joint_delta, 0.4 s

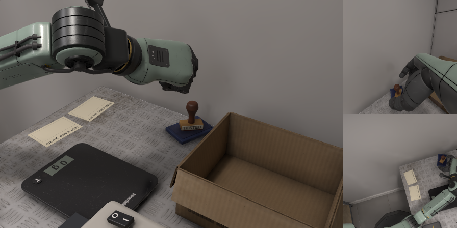R joints -20 20 92 45 -76 2, 564 392 1024, -35 59 -73, 81 58 8, 43, tips 19 14 149, 19 99 150, 8 53 90, -13 48 80. Torso joints 731. Camera 913 -157 1352, -44 72 -54, 84 54 2

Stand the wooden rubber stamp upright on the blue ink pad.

done
